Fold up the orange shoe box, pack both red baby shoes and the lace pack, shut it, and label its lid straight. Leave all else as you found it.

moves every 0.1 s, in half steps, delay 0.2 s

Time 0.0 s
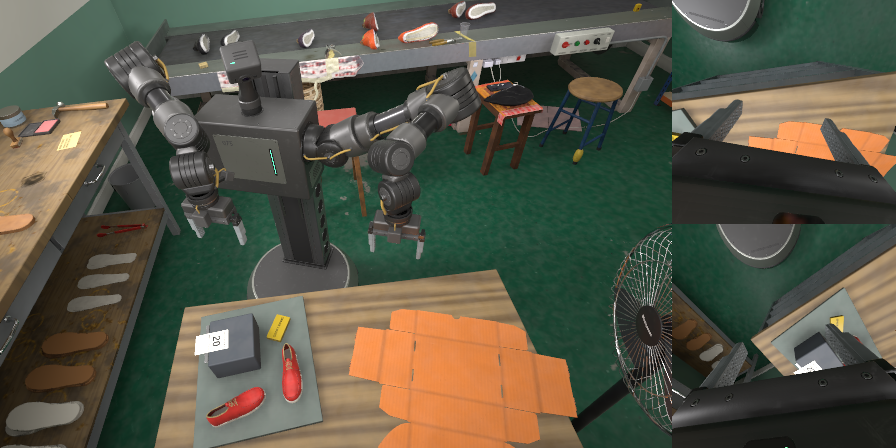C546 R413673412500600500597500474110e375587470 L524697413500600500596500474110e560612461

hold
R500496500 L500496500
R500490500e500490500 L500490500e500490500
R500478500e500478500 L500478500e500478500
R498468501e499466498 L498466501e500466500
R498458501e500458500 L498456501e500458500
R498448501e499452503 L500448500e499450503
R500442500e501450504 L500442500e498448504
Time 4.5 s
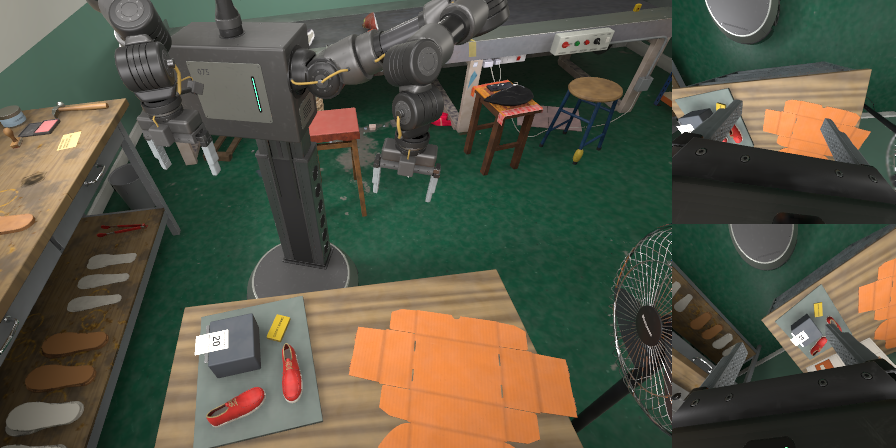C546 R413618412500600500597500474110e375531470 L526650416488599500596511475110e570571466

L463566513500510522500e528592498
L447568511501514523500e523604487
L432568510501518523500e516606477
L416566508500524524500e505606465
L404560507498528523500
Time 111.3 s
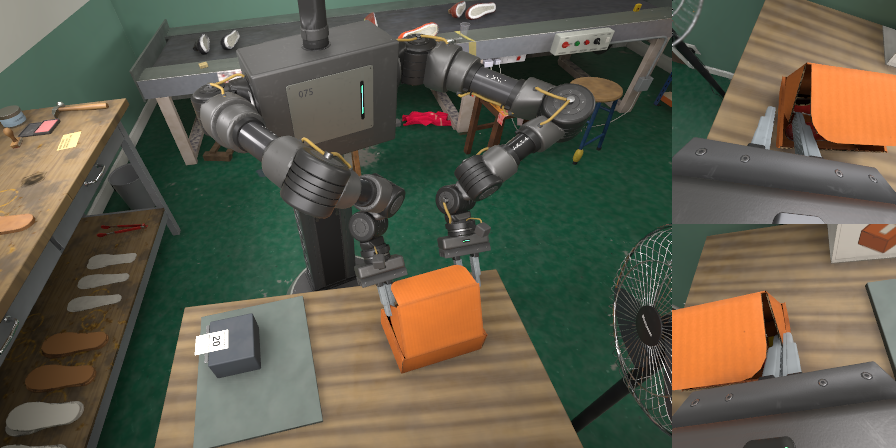C546 R517699368519572433405498470001e482605380 L566697385510572431401502488026e619618445

L528444517524494515500
L534436501535470520540
L528442495540450524540
L519452489539434526536e453400440
R500500500 L510462483535424527500e444418434
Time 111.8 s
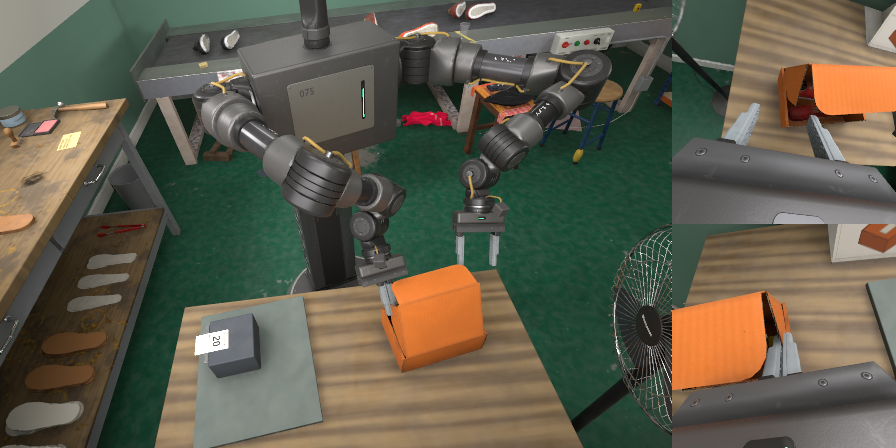C546 R517699368519572433404498470001e482605380 L571685392497582443401491493081e626599454

L504472481530420523500
L495478479526418521500
L489482481525418519500
L487484480525420519500
L480486477523420520500
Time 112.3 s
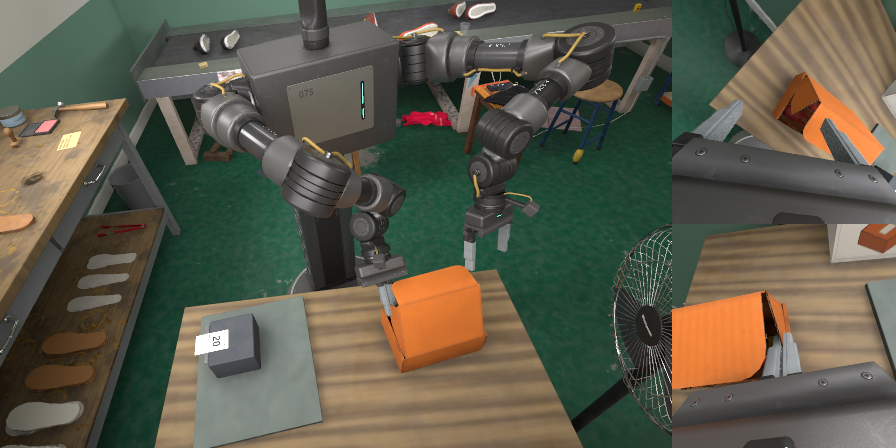C546 R517699368519572433404498470001e482605380 L573678389505594465424481438110e616587443

L470488477523420520500e454492456
L452492475522420519500e438480450
L422496470520424515500e420488438
L401514470517432510500e414512433
L397544473513444508500e417542433
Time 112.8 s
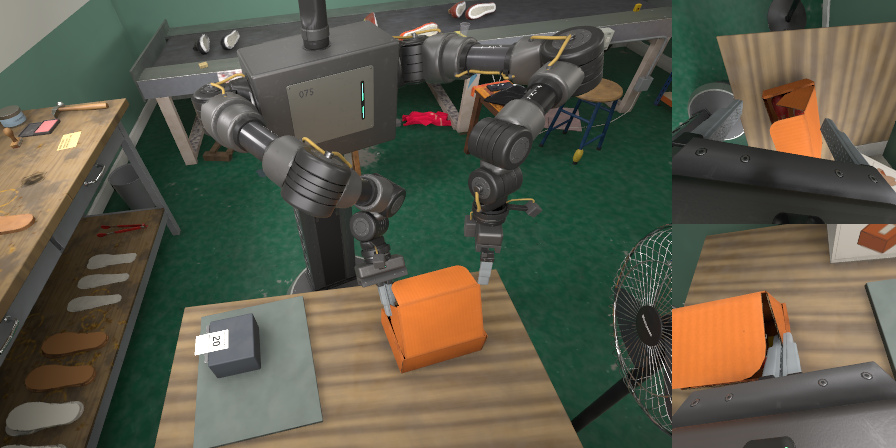C546 R517699368519572433404498471001e482605380 L567674383504599489484490402110e603583431

L418570478508460504500
L453578488504480502500
L486568497
L501544504
R500500500500500500525 L498522508
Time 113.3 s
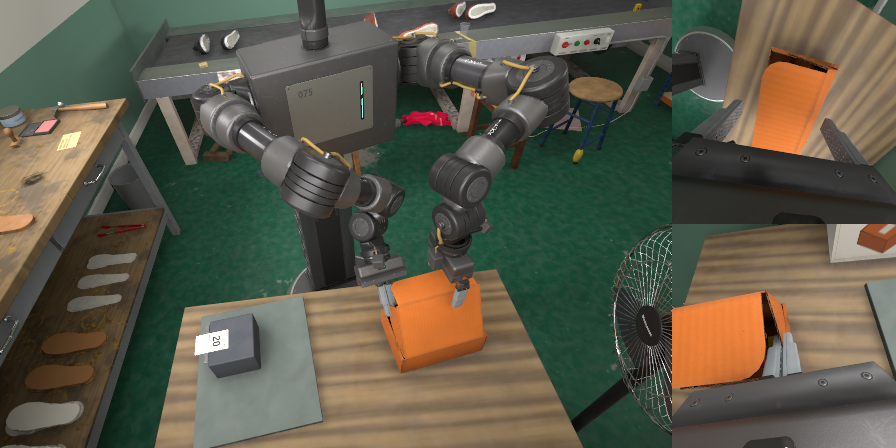C546 R516699368519572433404498471001e482605380 L546685377500600500526500403110e586592417

R497500499 L497508507
R492500498 L496506505500500500500
R491500497500496500500 L499504503
R489494502500488500500 L499504503
R487482521500474500500 L501504504
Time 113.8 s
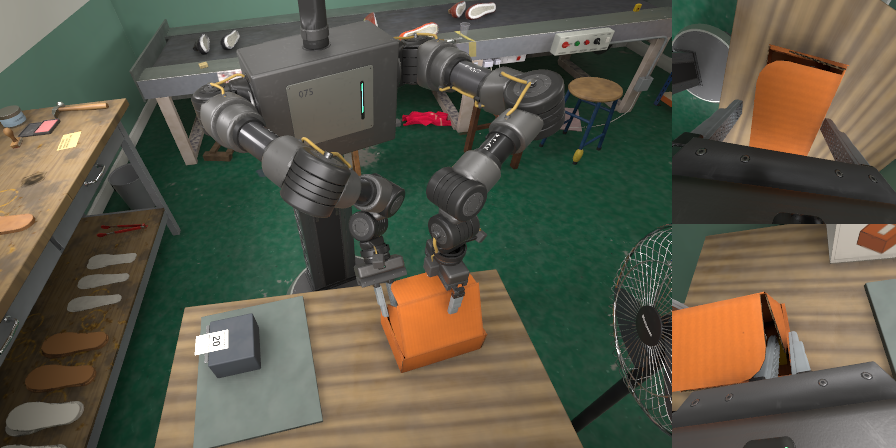C546 R516699368519572433404498470026e481605379 L546692378500600500526499404110e586597417

R482472538500464500500 L497506507
R471472546499460498500e476472485 L497508509
R457472533502462499500e460460476 L496512512
R437468499507474503500 L496516515
R417462467511484505500 L495520518
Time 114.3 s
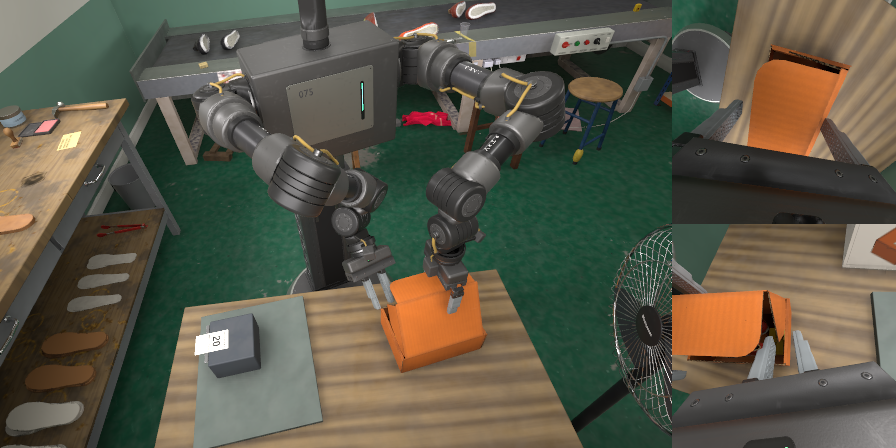C546 R512695374533572439413498451026e477600376 L546693379500600500526499404110e586598417

R399456447514490507500 L494520516
R385462447516492506500 L493522514
R373474455522498507500 L495522513497500499500
R366492469526506507500e261498499 L499518506492500498484
R364506481532514508500e291504522 L503514498485500496500
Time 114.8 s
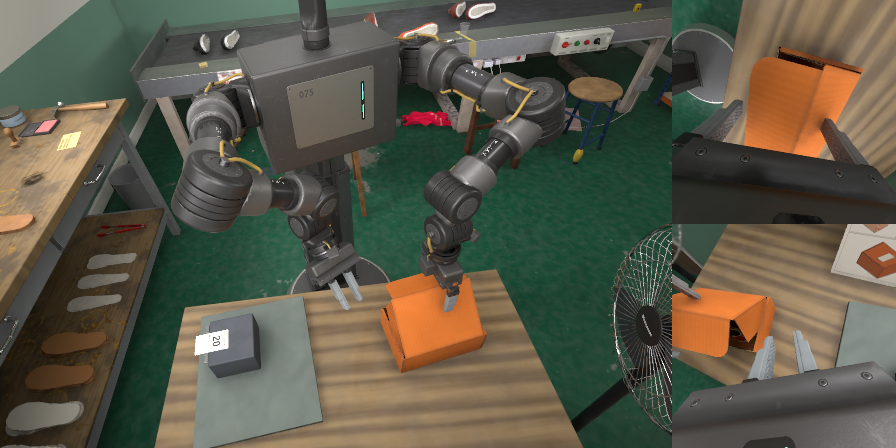C546 R492686367538578450421500438026e438591361 L545697383500600500526499404110e588601417

R365514489533518507500e312518540 L507512488482500495469
R364518491533520507500e324532553 L506510484479500495500
R361518490532520505500e332538569 L505516489482500495490
R359518491534520504500 L503524493488500496490
R361518490534520504540 L505520489491500497490
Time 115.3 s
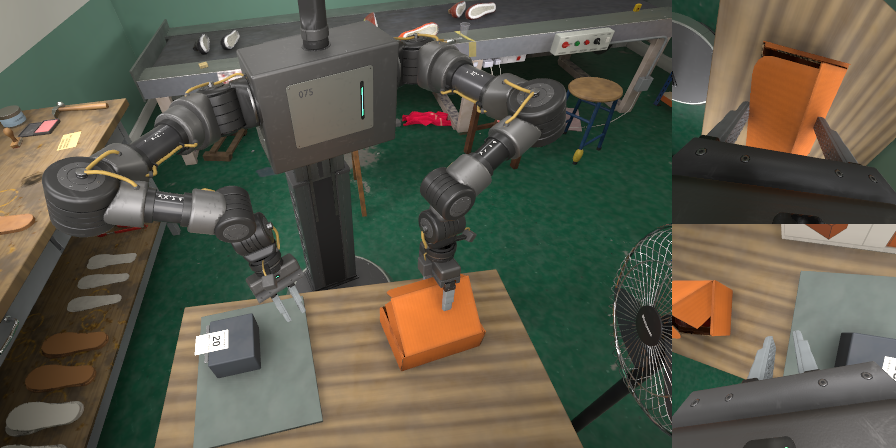C546 R455687362529591470414510450026e378596370 L545699380505598480526480406084e590602418

R365516489533520502540 L504510485492500498490
R366518491534520501540 L505506489493500497490
R366520491533520499540 L503514501502500499490e495506496
R376520492531518499538 L502514503504500499490e494504494
R399518493525516498500 L498522511506502501490e496508498
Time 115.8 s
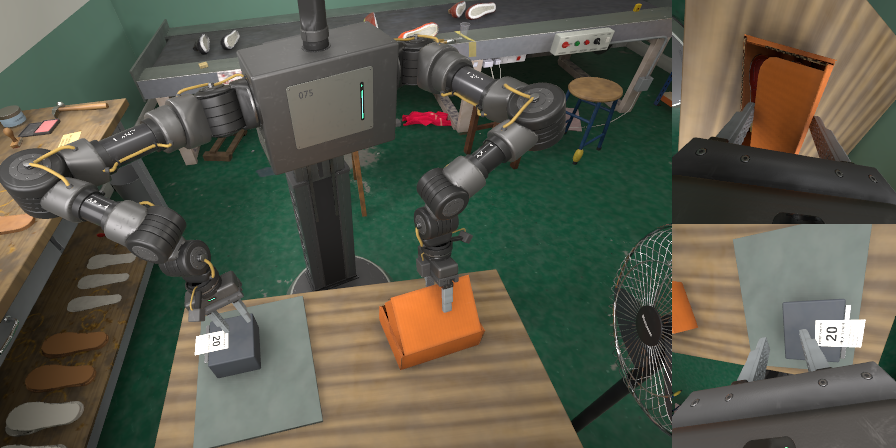C546 R422691360525597492407521469058e351602391 L546701378508595469525467409076e590604418

R432512495519512499500 L498526511
R467504498 L499524513506500501490
R492500498 L499520513508500502494
R500500500 L499520513515500504500
L499514510514500503500
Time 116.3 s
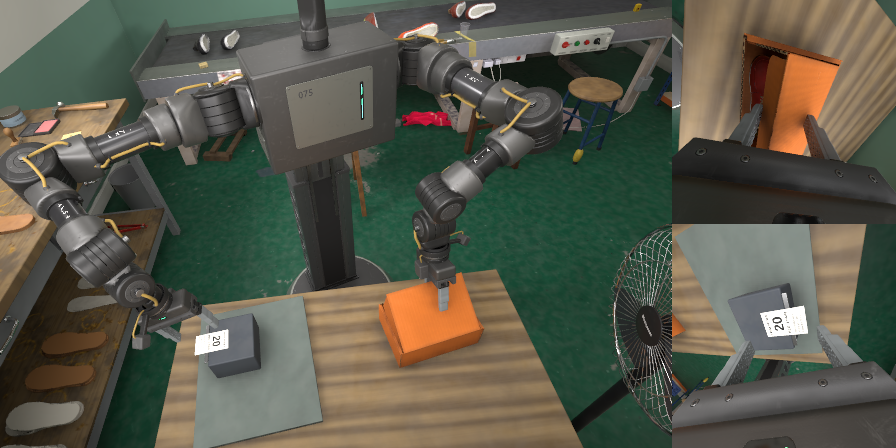C546 R403694359526596505405527482088e346604397 L546704379508595470525469408057e589606418

hold
hold
L500500500500500500500
hold
hold
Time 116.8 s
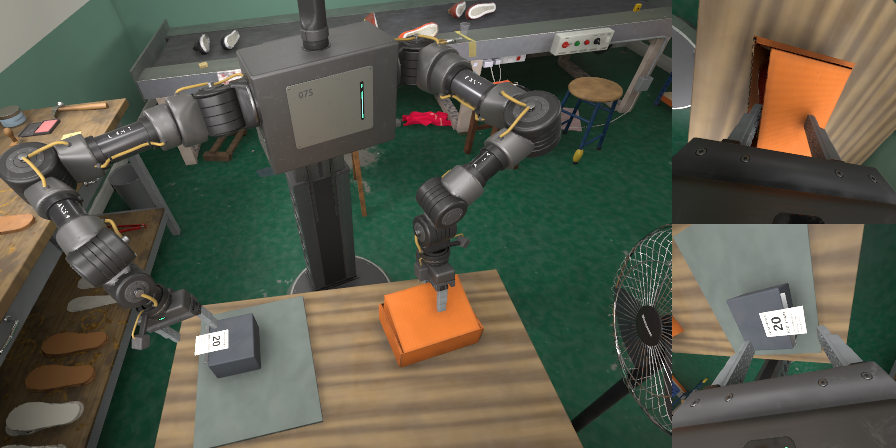C546 R403694359526597505405526482088e346604397 L545707381507597476525475407060e589608418

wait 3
L501502502503500501500
L502506503508500502512
L501508512518500505500
L500510517529500507520
L498512518533500509500
L496514512533500509500
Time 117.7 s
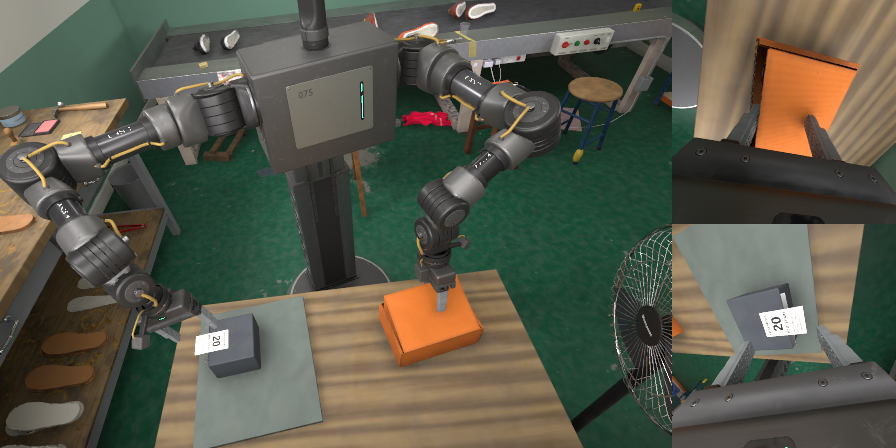C546 R403694359526597505405526482088e346604397 L545708383504599486526485405076e589608418

L497518509523500506500
L497520507515500504500
L498516504
R501498502 L500506500
L509476492
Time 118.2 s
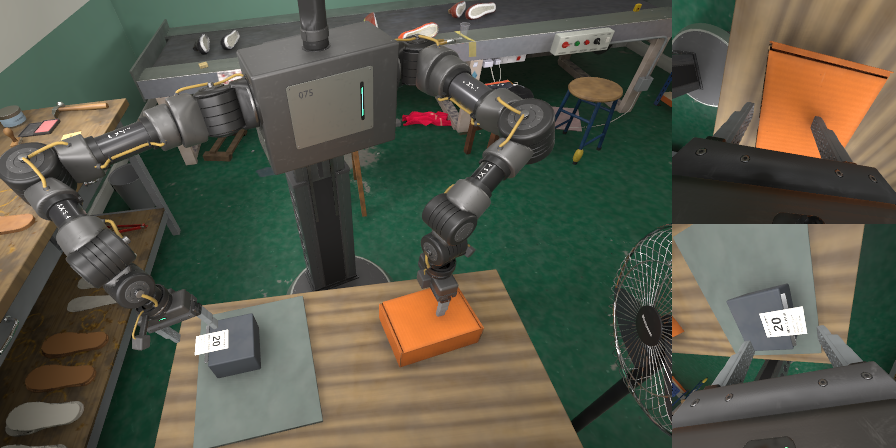C546 R403694359526597505405526482088e346604397 L545711385499600503526503404081e586611416

L519442478497500499460
L528412445494500499460
L533404420496500498460e481428493
L532410397e454438482
L531420388e436452476
